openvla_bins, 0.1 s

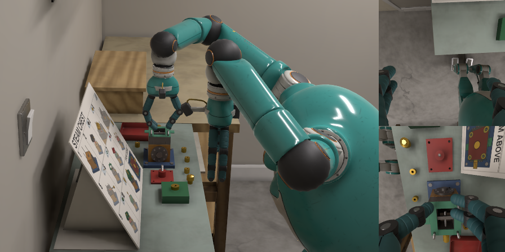R -79 -5 1807, -4 93 37, -100 -1 -8, 23, tips 0 -20 145, 12 21 146, -12 20 146. L 60 74 1385, -4 93 37, 4 -37 93, 126, tips 0 75 145, 12 -74 147, -12 -74 147. Camera 792, 4 -93 -36

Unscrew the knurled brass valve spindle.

126 121 145 128 128 128 52 128 128 128 128 128 128 128 128 128 128 128 128 128 128 128 255 128 128 128 128 128 128 128 128 128
